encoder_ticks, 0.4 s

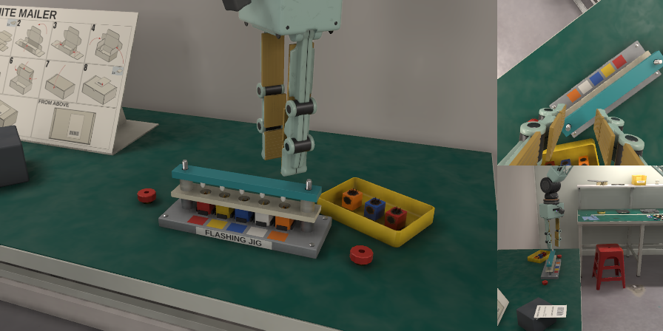R joints 34 46 94 0 41 11, 726 -461 142, 0 1 -100, 70 71 0, 46. Torso joints 157. Camera 109 -652 416, 84 33 -42, 36 -93 -1
2431,2567,3115,2052,2512,2169,46,157

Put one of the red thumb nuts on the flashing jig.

2470,2582,3074,2051,2534,1752,46,157
